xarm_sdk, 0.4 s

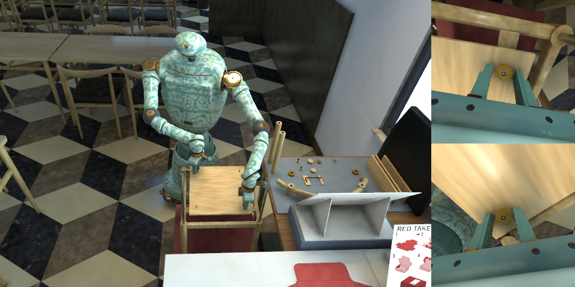R 407 132 744, 0 0 -100, 99 -12 0, 34. L 566 446 745, 1 0 -100, 97 26 1, 34. Base. Camera 1570 494 1976, -75 -17 -65, -26 97 5
right.set_servo_cartesian([406.5, 131.8, 744.2, 179.8, 0.1, 82.9])
right.set_gripper_position(264)
left.set_servo_cartesian([566.0, 446.1, 745.1, 179.7, 0.1, 104.9])
left.set_gripper_position(266)
base.move(0.0, 0.0, 0.0)

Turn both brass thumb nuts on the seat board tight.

right.set_servo_cartesian([406.5, 131.6, 744.3, 179.7, -0.2, 55.4])
right.set_gripper_position(20)
left.set_servo_cartesian([566.5, 446.4, 745.4, 180.0, 0.4, 156.1])
